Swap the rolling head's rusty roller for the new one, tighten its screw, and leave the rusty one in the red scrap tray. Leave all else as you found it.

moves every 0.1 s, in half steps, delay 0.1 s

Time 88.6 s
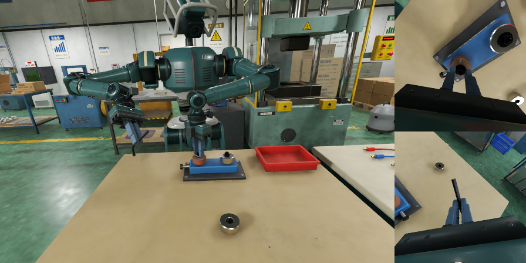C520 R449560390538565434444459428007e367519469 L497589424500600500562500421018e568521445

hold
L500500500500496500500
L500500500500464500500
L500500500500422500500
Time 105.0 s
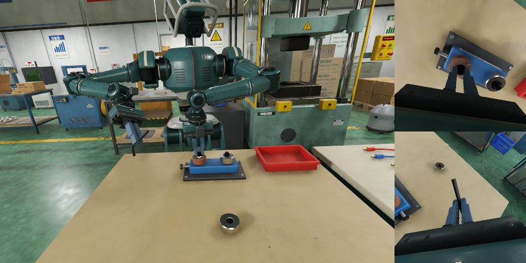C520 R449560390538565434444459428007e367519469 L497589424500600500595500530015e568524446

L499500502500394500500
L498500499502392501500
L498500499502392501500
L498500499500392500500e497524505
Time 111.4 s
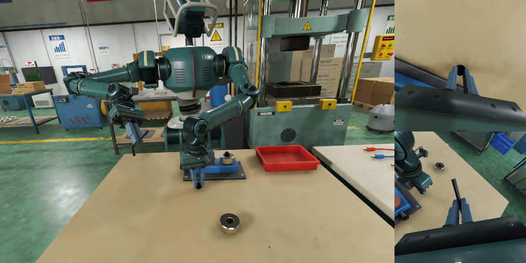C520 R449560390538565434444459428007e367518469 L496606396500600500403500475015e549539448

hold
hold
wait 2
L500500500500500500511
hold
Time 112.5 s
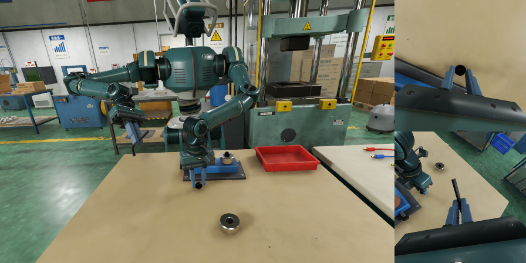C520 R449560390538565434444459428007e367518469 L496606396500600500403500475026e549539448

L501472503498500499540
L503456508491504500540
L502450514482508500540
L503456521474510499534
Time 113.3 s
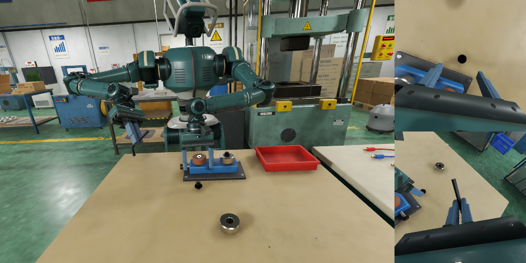C520 R449560390539565434444459428007e367518469 L496592403499596473401496487080e564535448

L501482531469514501500
L501482531468516498500
L501482529468516498500
L501482531467514500500
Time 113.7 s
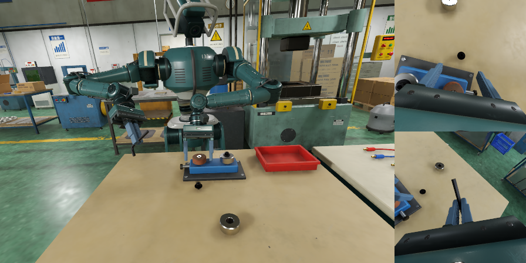C520 R449560390538565434444459428007e367518469 L497588409495587451400495500080e572535450

L501482531467514500500
L501480531467516500500
L498480532467516500500e516492503
L497488530471512500500e493440477
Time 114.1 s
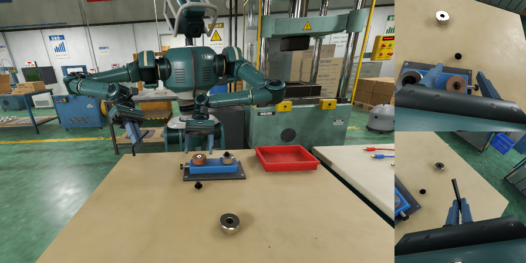C520 R449560390538565434444459428007e367518469 L497583416489572432401496512080e577536453

L491494529476512500500e453372449
L501500521480510500500e414336448
L511514510488504497500e415378469
L511520501e440436487
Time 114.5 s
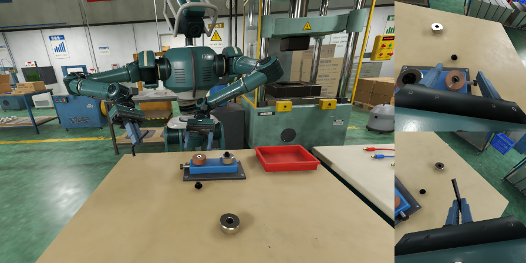C520 R449560390538565434444459428007e367519469 L496582421482559421402499521080e569514445

L505516498e473480496
Le494494499
hold
hold
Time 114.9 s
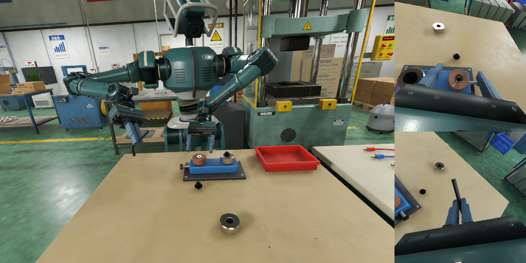C520 R449560390538565434444459428007e367519469 L497585421483559421402500521080e561506443

L497510501e487500498
L497520501500498500500e473498496
L498526499e464496496
L498528499e464494496
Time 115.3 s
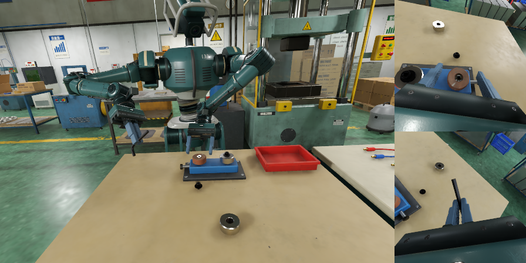C520 R449560390538565434444459428007e367519469 L497587421484559421402500520080e558505443

L498528499e466494497
L500522500e465492499
L499518502e474494499
L500510500e482498500
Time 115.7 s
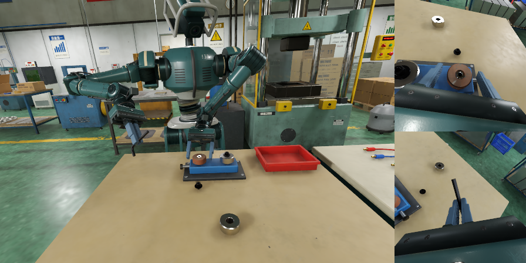C520 R449560390538565434444460428007e367519469 L496593421483559421402500520080e551504442

Le491496500
hold
L500500500
hold
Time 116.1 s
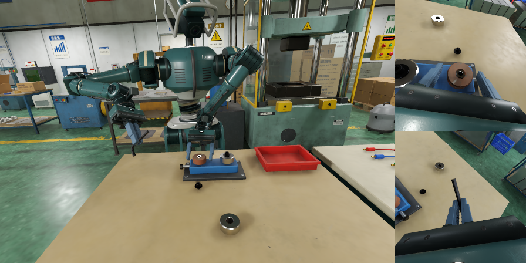C520 R449560390538565434444460428007e367519469 L496594421484559421402500520080e548504442

L500500500500500500460
L500500500500500500460
L500500500500500500460
L500500500500500500460
L500500500500500500460
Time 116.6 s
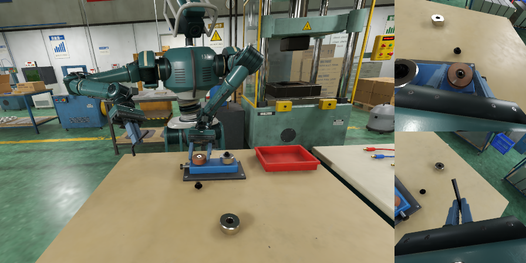C520 R449560390538565434444459428007e367519469 L496594421484559421402500520057e548504442

L500500500500500500490
L500500500500500500490
L500500500500500500490
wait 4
L500492500
L500484500
L500472500
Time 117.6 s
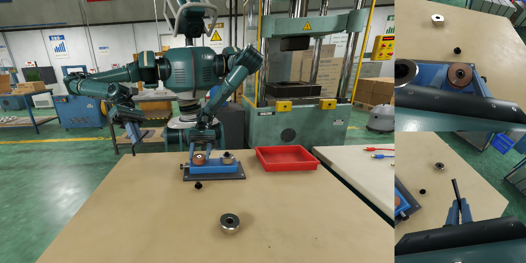C520 R449560390538565434444459428007e367519469 L496594421484559421402500520055e548504442

L500466500
L500458500
L500456500e508464506
L500462500e504466506
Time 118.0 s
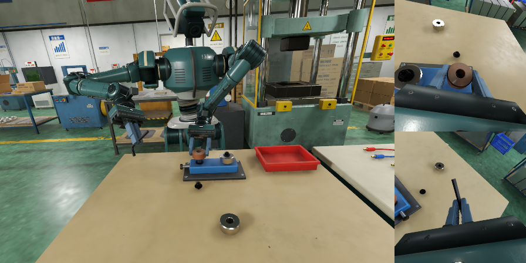C520 R449560390538565434444459428007e367519469 L496587421484559421402500520055e551498443

L499474502e500474504
L499486502e501490503
Le502498501
hold
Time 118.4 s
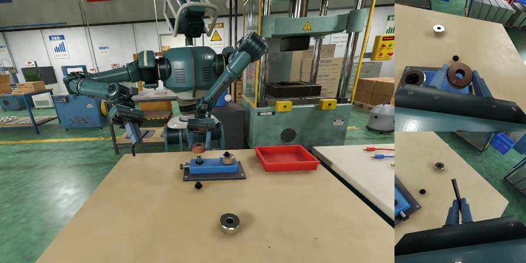C520 R449560390538565434444459428007e367518469 L496581421483559421402500520055e551493444

hold
L518498491503504499500
L535496481505508498500e558486508
L545492475507510499500e583490513
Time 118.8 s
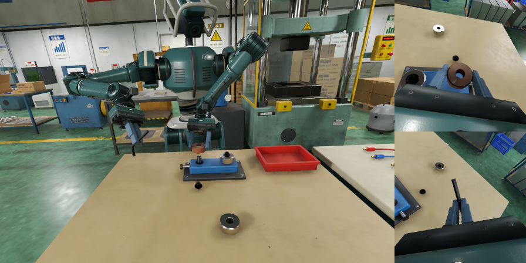C520 R449560390538565434444460428007e367519469 L497581420483560422402500521055e553492444

L544492477507510499500e602510518
L542492476505512498500e637554529
L551494476505512498500e647570545
L574492471507512499500e640544564
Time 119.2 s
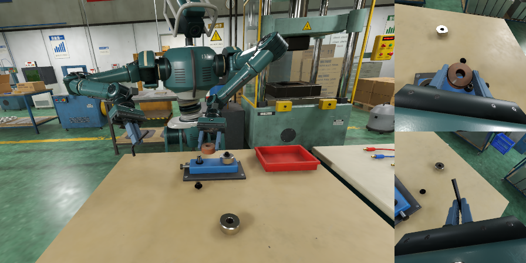C520 R449560390539565434444460428007e367519469 L507580415478564426404500529055e575496448

L587492475507512499500e622530578
Re500504500 L596496490e610532585
L594500507500500500500e595538589
L590502521497494501500e582544594
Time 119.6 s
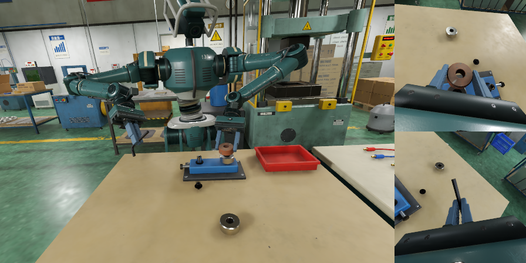C520 R449560390539565434444460428007e367519469 L525580411474568431407500536055e602505464

L579508529497490501500e572574605
L564506528497490501500e556588606
L553502523496490500500e537576595
L546504520496492500500e523566586
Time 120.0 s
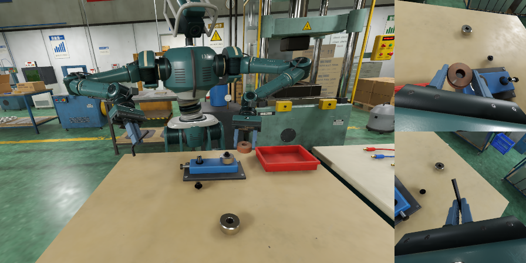C520 R449560390538565434444459428007e367519469 L542581416477567429405500530055e618518485

L544502519496492500500e517558586
L544502519496492503500e510548582
L544502519496492503500e506540580
L544502519496494500500e502532576
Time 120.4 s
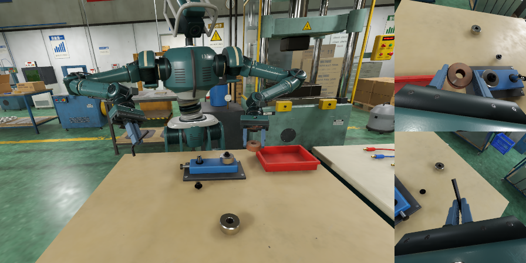C520 R449560390539565434444460428007e367519469 L552582420481565426403500525055e622531503

L544502519496492500500e500524571
L547500518496492500500e496520569
L549502519496492500500e493516570
L550504521497492501500e494508568
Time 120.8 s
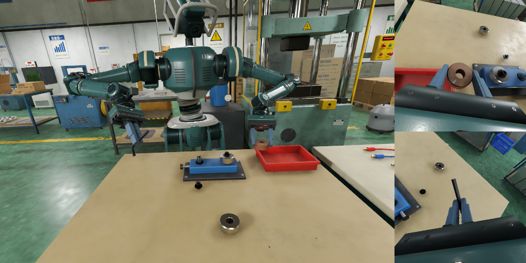C520 R449560390539565434444460428007e367519469 L562583424485563424402500520055e622536519

L553504523497490501500e491504565
L559504526496488500500e490500568
L565504526493488501500e487494569
L569510528495488502500e481500573
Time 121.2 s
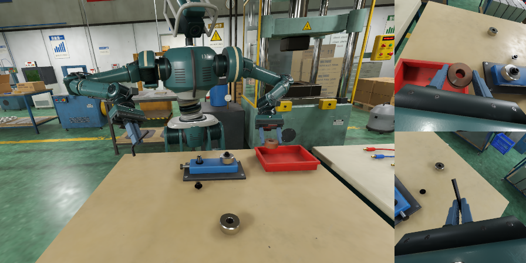C520 R449560390539565434444460428007e367519469 L573585429490562422401500513055e620537533

L570522529496488500500e467520579
L567530527496488500500e458532571
L539528516e466532544
L511522505e479528517
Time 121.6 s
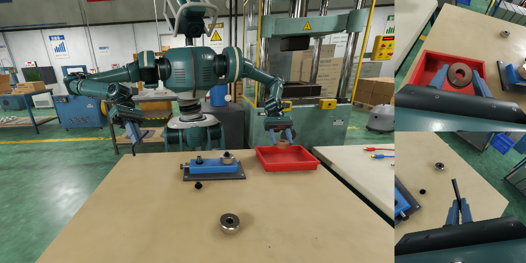C520 R449560390538565434444459428007e367519469 L587590436496559419400500505055e614540549

hold
hold
L500498500
hold
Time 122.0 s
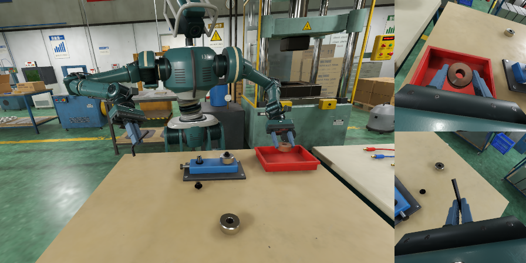C520 R449560390538565434444459428007e367519469 L589593436496559419400500504055e612543551

L501502503
L502508510e487508514
L502518514e474522521
L503532512e468532520
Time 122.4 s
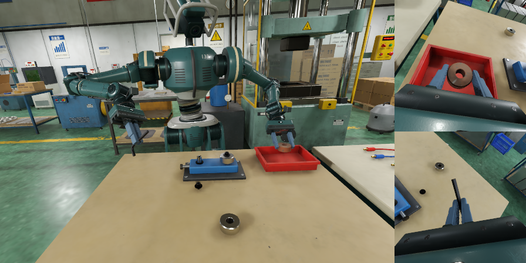C520 R449560390538565434444459428007e367519469 L589594437496559419400500504055e611544552

L501536507e470534512
L498528504e477526507
L499516502e485518504
Le493508501
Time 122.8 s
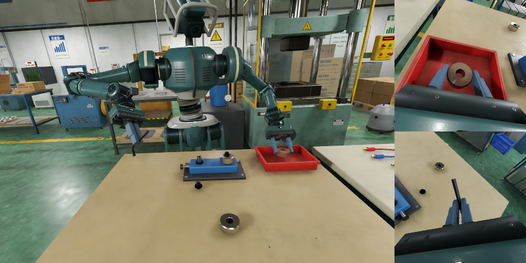C520 R449560390538565434444459428007e367519469 L589601439496559419400500504055e605550555

hold
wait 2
L500500500
L500502500
L500506500498500499500e490510502
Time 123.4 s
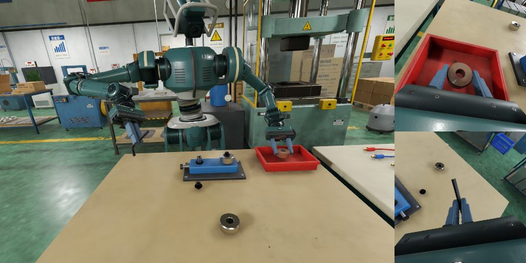C520 R449560390538565434444459428007e367519469 L589602439496559419400500504055e604552555

L500506500e485514504
L500506500e485514504
L500504500e488512503
L499506502e488510503
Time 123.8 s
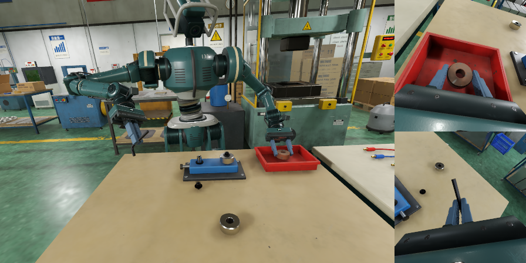C520 R449560390538565434444459428007e367519469 L589603439496559419400500504055e602554556

L499504502e490508502
L500504500e490510502
L500504500e488512501
L500504500e488510503
